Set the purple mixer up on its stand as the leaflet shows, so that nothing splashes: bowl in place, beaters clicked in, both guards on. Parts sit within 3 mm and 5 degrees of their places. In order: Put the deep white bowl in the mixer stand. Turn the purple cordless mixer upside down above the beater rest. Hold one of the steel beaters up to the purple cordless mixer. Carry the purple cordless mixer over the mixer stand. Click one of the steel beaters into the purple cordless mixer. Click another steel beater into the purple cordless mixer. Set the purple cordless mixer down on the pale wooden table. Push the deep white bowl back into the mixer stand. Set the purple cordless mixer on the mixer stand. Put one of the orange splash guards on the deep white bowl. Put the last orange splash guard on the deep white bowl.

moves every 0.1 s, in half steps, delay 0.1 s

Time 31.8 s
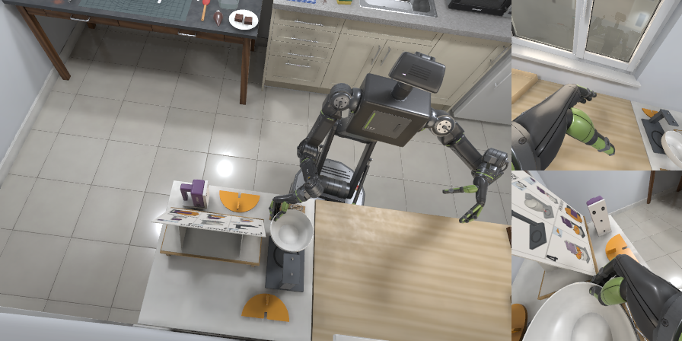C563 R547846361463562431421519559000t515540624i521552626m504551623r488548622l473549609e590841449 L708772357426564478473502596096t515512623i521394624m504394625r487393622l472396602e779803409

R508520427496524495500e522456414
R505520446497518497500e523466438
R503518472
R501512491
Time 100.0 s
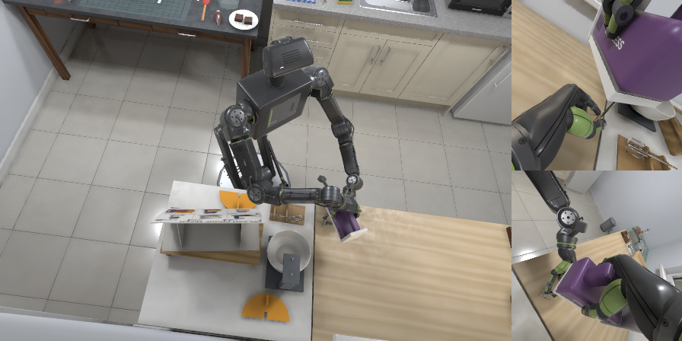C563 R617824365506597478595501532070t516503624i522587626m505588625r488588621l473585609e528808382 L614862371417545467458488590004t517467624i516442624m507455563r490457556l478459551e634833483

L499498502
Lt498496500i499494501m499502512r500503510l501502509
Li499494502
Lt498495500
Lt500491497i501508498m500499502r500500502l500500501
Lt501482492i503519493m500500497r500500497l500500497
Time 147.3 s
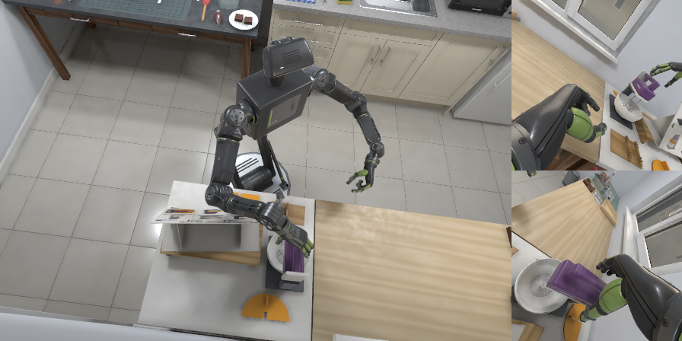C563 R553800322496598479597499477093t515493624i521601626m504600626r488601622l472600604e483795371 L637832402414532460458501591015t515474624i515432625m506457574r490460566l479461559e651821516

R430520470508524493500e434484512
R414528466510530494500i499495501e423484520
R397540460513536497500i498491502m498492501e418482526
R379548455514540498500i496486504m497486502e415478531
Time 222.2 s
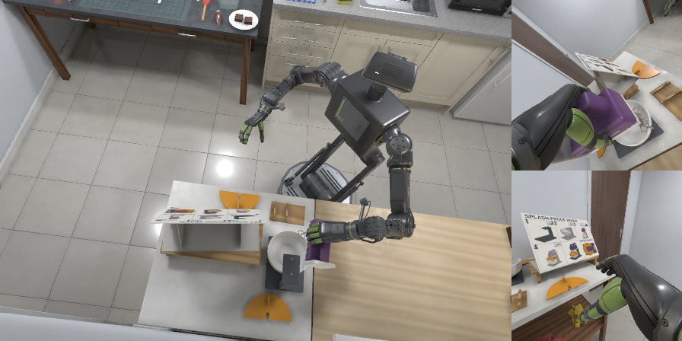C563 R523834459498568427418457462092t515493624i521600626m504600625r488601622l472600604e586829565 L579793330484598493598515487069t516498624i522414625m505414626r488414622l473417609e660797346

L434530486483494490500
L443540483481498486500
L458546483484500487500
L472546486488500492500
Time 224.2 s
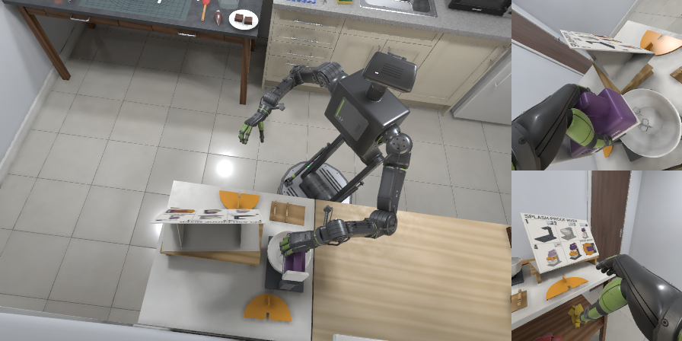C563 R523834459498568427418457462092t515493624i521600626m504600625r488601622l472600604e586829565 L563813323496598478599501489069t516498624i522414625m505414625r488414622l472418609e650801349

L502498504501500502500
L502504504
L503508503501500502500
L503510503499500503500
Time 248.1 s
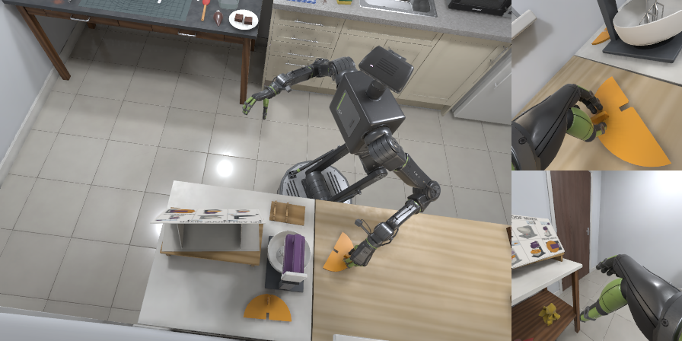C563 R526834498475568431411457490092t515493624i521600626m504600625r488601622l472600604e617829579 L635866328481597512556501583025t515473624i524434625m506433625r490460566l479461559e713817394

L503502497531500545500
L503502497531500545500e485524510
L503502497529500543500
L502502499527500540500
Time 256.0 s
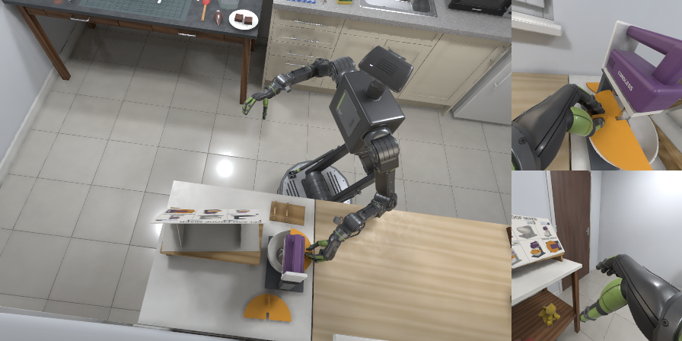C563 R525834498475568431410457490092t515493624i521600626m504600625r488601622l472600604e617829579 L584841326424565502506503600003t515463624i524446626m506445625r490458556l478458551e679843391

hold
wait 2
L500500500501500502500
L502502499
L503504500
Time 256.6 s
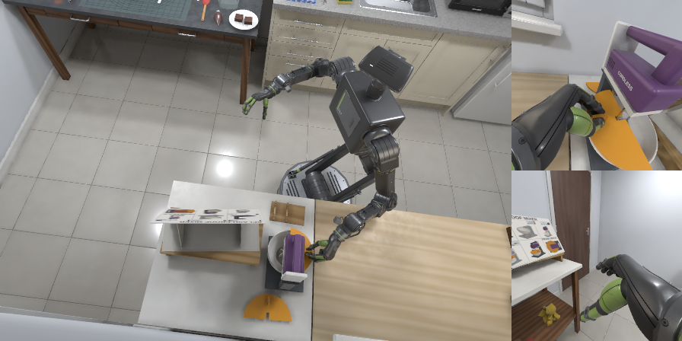C563 R525834498475568431410457490092t515493624i521600626m504600625r488601622l472600604e617829579 L584841326424565502506503600003t515463624i524446626m506445625r490458556l478458551e679843391

L503506500
L503510500t504480493i497511496r500499500
L500512500
L500508500
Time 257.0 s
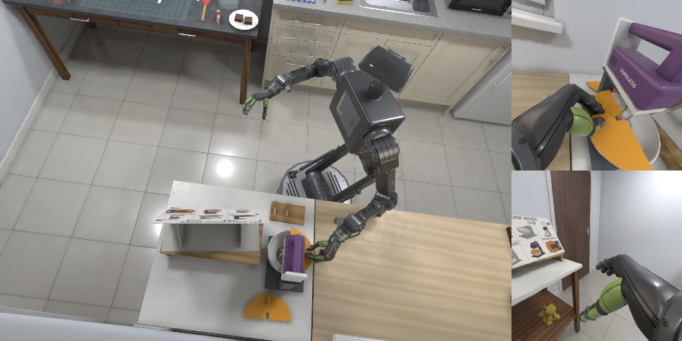C563 R525834498475568431410457490092t515493624i521600626m504600625r488601622l472600604e617829579 L585843326424565502505503600003t516463624i524445626m506445625r490457556l478458551e679844392

L500504500501500502500
hold
hold
hold
hold
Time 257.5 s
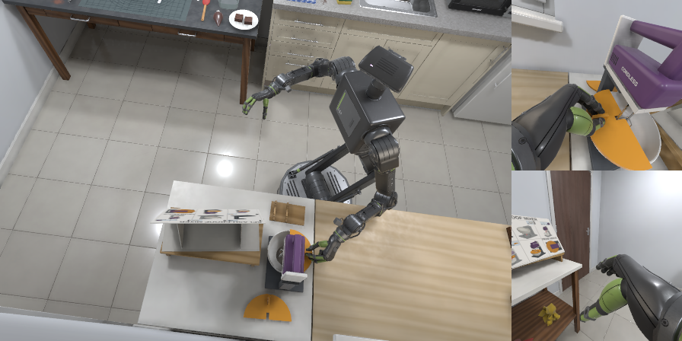C563 R525834498475568431410457490092t515493624i521600626m504600625r488601622l472600604e617829579 L585844326423564503505502600003t516463624i524445626m506445625r490457556l478458551e679844392

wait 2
L497502500502502499500
hold
L497502500499504498500
hold
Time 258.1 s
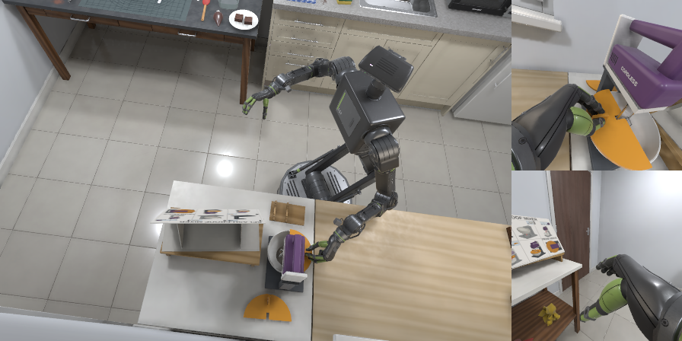C563 R525834498475568431410457490092t515493624i521600626m504600625r488601622l472600604e617829579 L584844327423564504506502600003t516463624i524445626m506445625r490457556l478458551e680843392

L497502500500502500500e508494491
Le506494492
Lt503480492i498511495m499509496
hold
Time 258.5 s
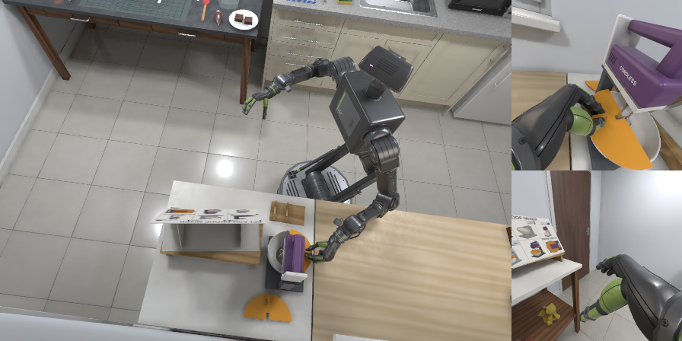C563 R526834498475568431410457490092t515493624i521600626m504600625r488601622l472600604e617829579 L584844327423564504508503600003t516463624i524445626m506445625r490457556l478458551e681842390

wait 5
L497500500
hold
hold
L497500500
hold
hold
hold
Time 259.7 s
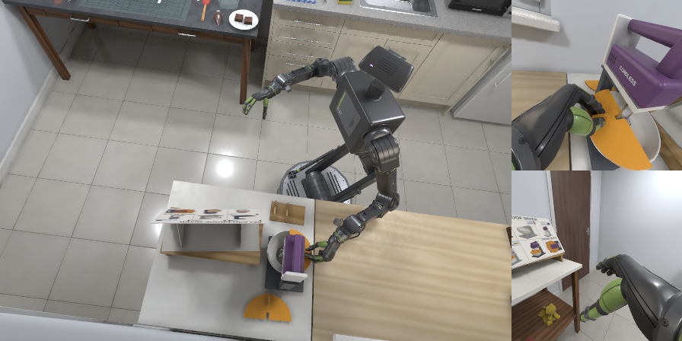C563 R525834498475568431410457490092t515493624i521600626m504600625r488601622l472600604e617829579 L584844327424564504508503600003t516463624i524445626m506445625r490457556l478458551e681842390

hold
L500500500500502500500
hold
L502500499t502480492m499508496
L503500500500502500500
L503500500
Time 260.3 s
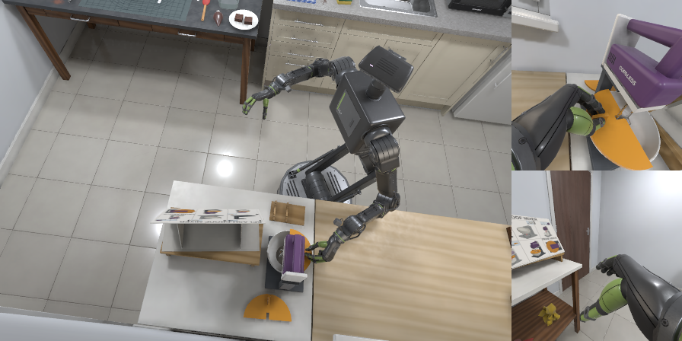C563 R525834498475568431410457490092t515493624i521600626m504600625r488601622l472600604e617829579 L584844327424564505509503600003t516463624i524445626m506445625r490457556l478458551e682842390

hold
hold
hold
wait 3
L500502500503502500500t501490497i498506498m500504498
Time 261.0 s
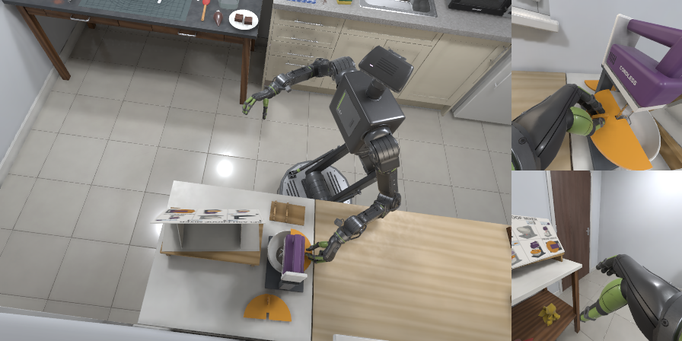C563 R525834498475568431410457490092t515493624i521600626m504600625r488601622l472600604e617829579 L585844327424564506510503599003t516463624i524445626m505445625r490457556l478458551e682842390

L501504502t500499500i500501500m500501500
L500504500502500499500t500502500i500498500m500498500
L498502501t500504500i500496500m500496500
Lt499510499i501488499m500489499r500501502l500501501
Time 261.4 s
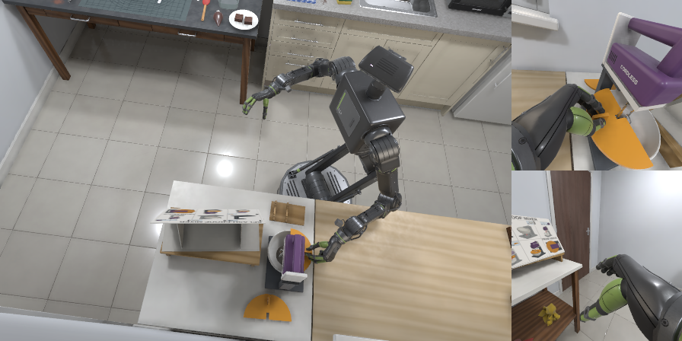C563 R525834498475568431411457490092t515493624i521600626m504600625r488601622l472600604e617829579 L585844327424565507510501599007t516466625i524443626m506443625r490457556l478458551e682841389

Lt499511499i500487499m500486499r500502504l500501504
L500496500t499506500i499492500m500487500r500501503l500501503
L502494499m501491500r500501506l501501505
L506486498m501498501l501501504
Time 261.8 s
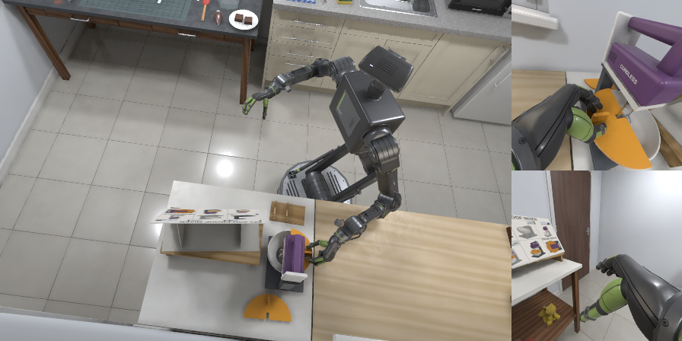C563 R525834498475568431410457490092t515493624i521600626m504600625r488601622l472600604e617829579 L585844327424565507510501599029t515475624i524432625m506429625r490459561l478460555e682841389

L511478498i500501500m501503501r500501505l501501504
L523470499501500502500m500504501r500500502
L533466501504500505500r500500502
L541466507508502512500m500502500r500500501l500500501
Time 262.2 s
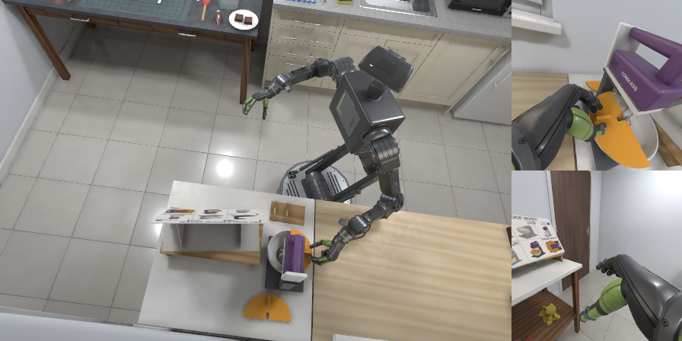C563 R525834498475568431410457490092t515493624i521600626m504600625r488601622l472600604e617829579 L589838327423563508510500599027t515474624i524433626m506432626r490459565l479461559e686839389

L541468514513504521500
L532472531513510528500
L519474547509516532500
L501482562500524531500
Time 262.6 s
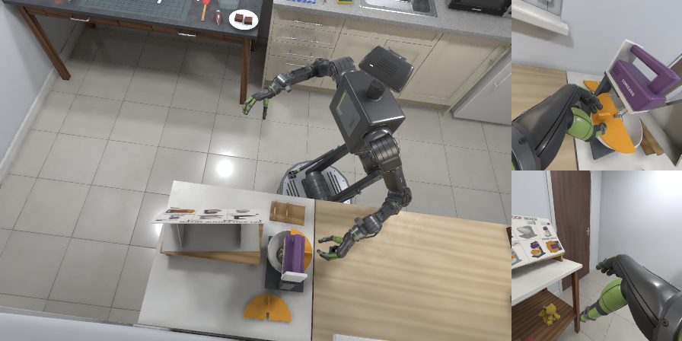C563 R526834498475568431411457490092t515493624i521600626m504600625r488601622l472600604e617829579 L595831334414547519518495598026t515474624i524433625m507433626r490460566l478461560e695836396

L485490571492530528500
L470498579483534520500
L457502582476534515500e510494505
L445502584471534509500e492506494
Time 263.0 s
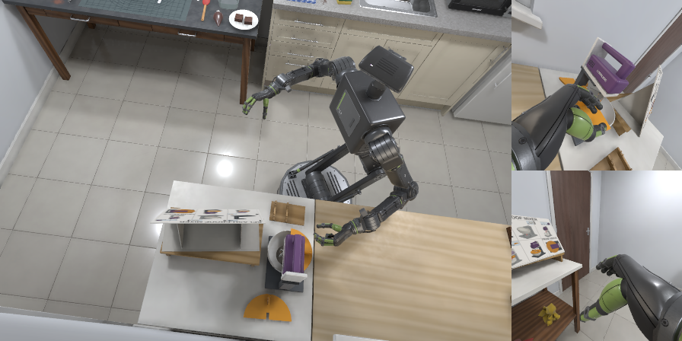C563 R526834498475568431411457490092t515493624i521600626m504600625r488601622l472600604e617829579 L590830351414537535541510591026t515474625i524433625m507433626r490460566l479461560e701833400

L437502583470530502500e480512486
L429500577472524498500e460524484
L425498572475518492500e441538493
L418496570477512488500e418552502
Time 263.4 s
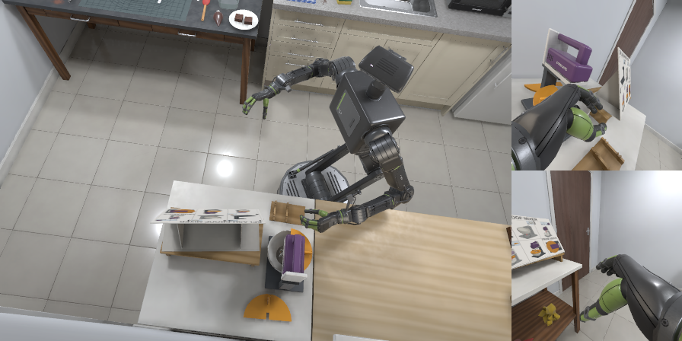C563 R525834498475568431411457490092t515493624i521600626m504600625r488601622l472600604e617829579 L576832368422546542557526578026t515474625i524433625m507433626r490460566l478461560e692839398

L414492566479508484500e397556509
L415490557480502483500
L423488548483498483500
L445490534488498486500
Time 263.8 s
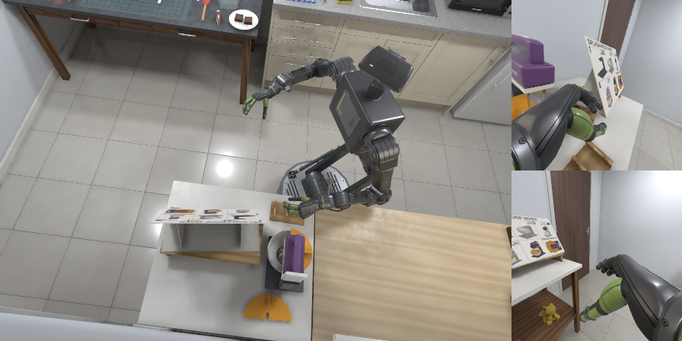C563 R525834498475568431410457490092t515493624i521600626m504600625r488601622l472600604e617829579 L558831381429560536562530572026t515474625i524433625m507433626r490460566l479461560e669849401

L467492520492498491500
L487496506496498495500
L497498500
hold
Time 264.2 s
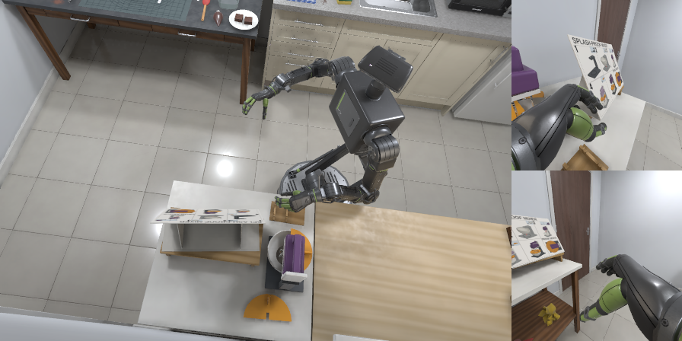C563 R525834498475568431410457490092t515493624i521600626m504600625r488601622l472600604e617829579 L554831383431565533563530572026t515474625i524433625m507433626r490460566l479461560e662851402

hold
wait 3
L503500497
hold
hold
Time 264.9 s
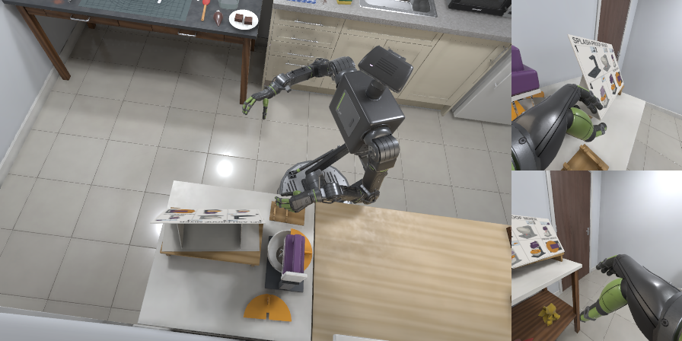C563 R525834498475568431410457490092t515493624i521600626m504600625r488601622l472600604e617829579 L554831383431564533563530572026t515474624i524433625m507433626r490460566l479461560e662851402

hold
B502499498
B508497490
B516494480
B525490469
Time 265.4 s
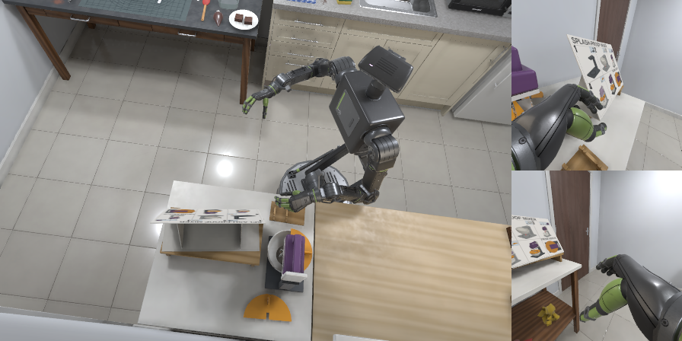C563 R525834500474568431410456491092t515493624i521600626m504600625r488601622l472600604e617829580 L551830385432564535564530571026t515474624i524433625m507433626r490460566l479461560e657851402

B534486459
B542482450
B548479442
B552477436
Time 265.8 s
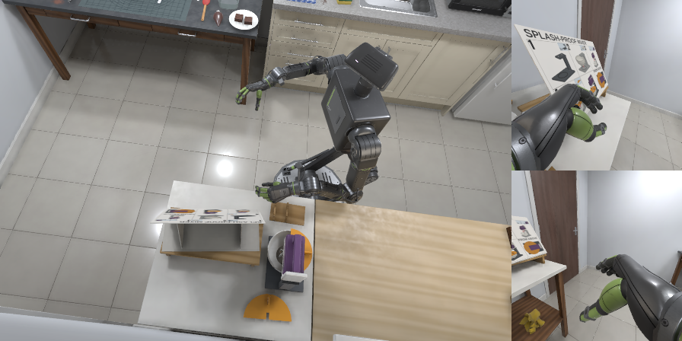C563 R512834518465568435410457503092t515493624i521600626m504600625r488601622l472600604e614830586 L523831400437564543573530562026t515474624i524433625m507433626r490460566l479461560e628851404

B556475430
B560473426
B562471423
B563471422
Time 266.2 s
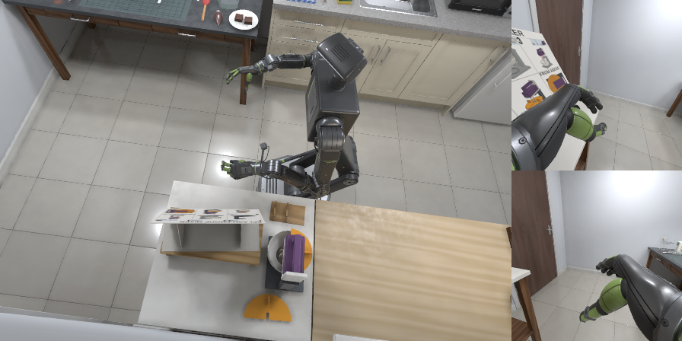C563 R498834551452568444413457522092t515493624i521600626m504600625r488601622l472600604e613829596 L484831433447564556584530545026t515474624i524433625m507433626r490460566l479461560e586851415

B562471423
B560472424
B557474428
B554476433
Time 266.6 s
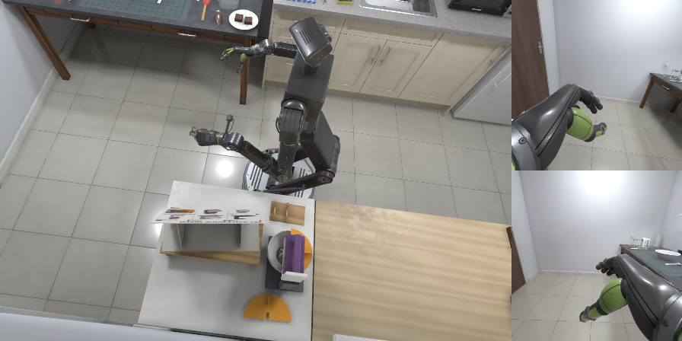C563 R491834589441568456420457542092t515493624i521600626m504600625r488601622l472600604e613829606 L450831478462565566592529525026t515474625i524433625m507433626r490460566l479461560e547851436

B549478440
B543481447
B536485456
B528488464
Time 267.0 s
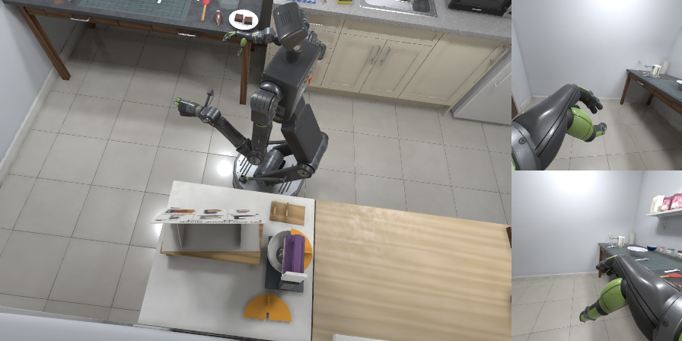C563 R492834619434568467428457555092t515493624i521600626m504600625r488601622l472600604e615829613 L433831516474565572595529508026t515474624i524433625m507433626r490460566l479461560e522851456

B520492475
B512496486
L502498494
B503503498
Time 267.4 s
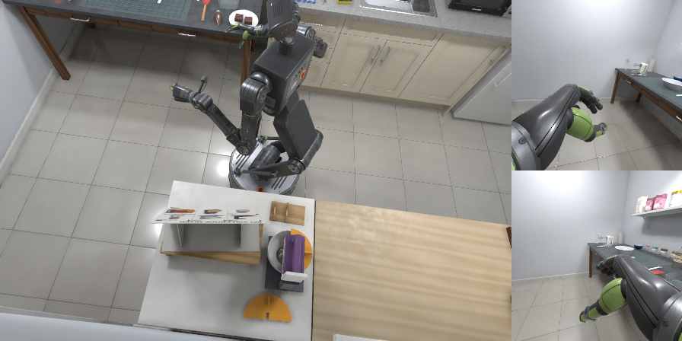C563 R494834630432568472432457560092t515493624i521600626m504600625r488601622l472600604e616829615 L428831531479565573596530502026t515474624i524433625m507433626r490460566l479461560e515851463

B507507497
B513512494
B519516492
B524520490
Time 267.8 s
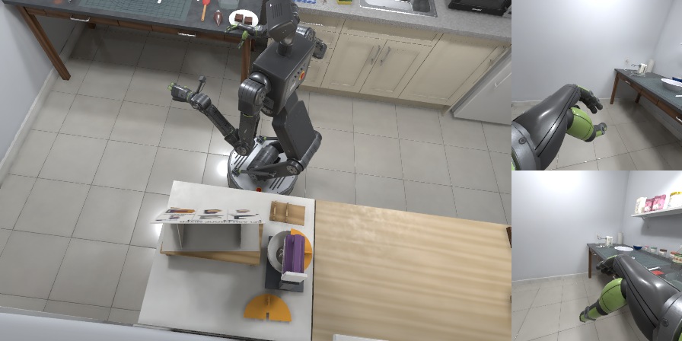C563 R491834629431567473433456560092t515493624i521600626m504600625r488601622l472600604e610830613 L424830531479564574595530501026t515474625i524433625m507433626r490460566l479461560e507851463

B528523488
B531527486
B535530484
B539533483
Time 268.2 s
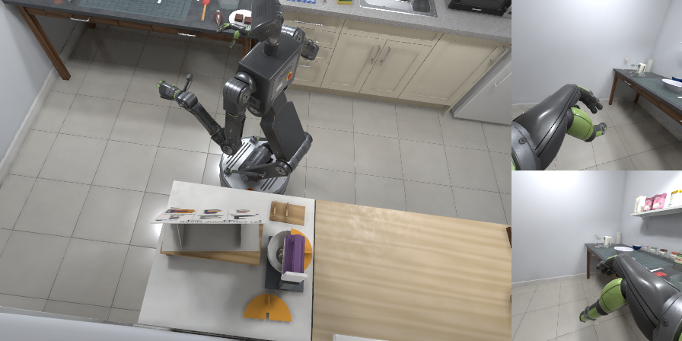C563 R478834629431568475435457563092t515493624i521600626m504600625r488601622l472600604e597829609 L408831534482564574595530497026t515474624i524433625m507433626r490460566l479461560e487851462

B542536481
B546539480
B549541479
B551543478
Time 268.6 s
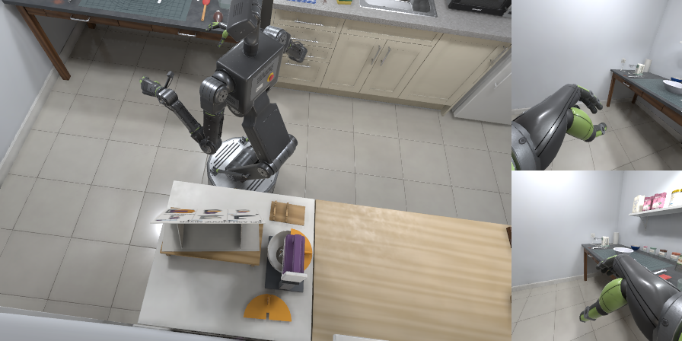C563 R460834630429568479439457566092t515493624i521600626m504600625r488601622l472600604e577829603 L384831539486564575595530492026t515474624i524433625m507433626r490460566l479461560e458851464

B553545477
B554546476
B555547475
B556547475
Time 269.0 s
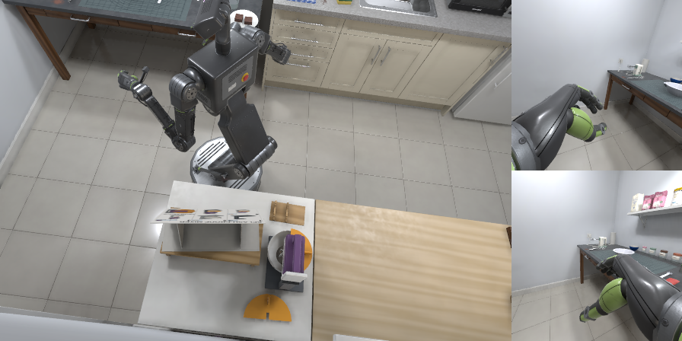C563 R438834633428568484444457571092t515493624i521600626m504600625r488601622l472600604e552829598 L355831548492564576594530485026t515474624i524433625m507433626r490460566l479461560e424851467

B557547475
B556547476
B555547476
B554546476
